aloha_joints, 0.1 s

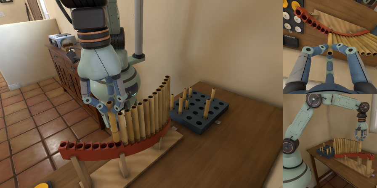R joints 33 27 76 4 71 -115, 473 -299 295, 1 0 -100, 16 99 0, 10, tips 0 -12 146, 11 7 145, -12 7 146. Torso joints 287. Base. Camera 780 -421 520, -69 50 -52, 62 79 -7
[0.574, 0.479, 1.321, 0.077, 1.232, -2.003, 0.07, 0.000, -0.012, 0.146, 0.011, 0.007, 0.145, -0.012, 0.007, 0.146, 0.287, 0.000, 0.000, 0.000]

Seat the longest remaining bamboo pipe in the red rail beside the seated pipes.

[0.572, 0.481, 1.337, 0.083, 1.210, -2.004, 0.00, -0.001, 0.002, 0.138, -0.008, -0.002, 0.133, 0.010, -0.006, 0.131, 0.287, 0.000, 0.000, 0.000]
